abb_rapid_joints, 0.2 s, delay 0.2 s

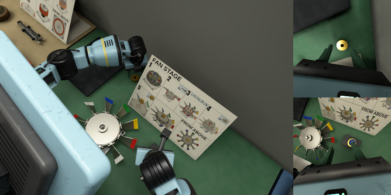R joints 97 38 -53 127 -101 97 36, 432 -107 1091, 32 32 -89, 71 -70 0, 56. L joints 97 25 -70 51 -109 92 89, 651 268 907, 0 0 -100, 91 -41 0, 58. Torso joints 446. Base. Camera 262 -185 1828, 34 30 -89, 78 -62 9
T_ROB_R: MoveAbsJ [96.7,38.5,-53.2,127.5,-100.5,97.4,36.1], vmax, fine, tool0;
T_ROB_R: g_MoveTo 55.5;
T_ROB_L: MoveAbsJ [97.5,24.7,-69.9,51.1,-108.9,92.1,89.4], vmax, fine, tool0;
T_ROB_L: g_MoveTo 58.4;
Set_torso [445.8];
Set_base [0.0,0.0,0.0];

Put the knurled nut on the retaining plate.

T_ROB_L: MoveAbsJ [97.1,24.6,-70.0,50.8,-109.0,91.7,89.2], vmax, fine, tool0;
Set_base [0.0,0.1,0.0];
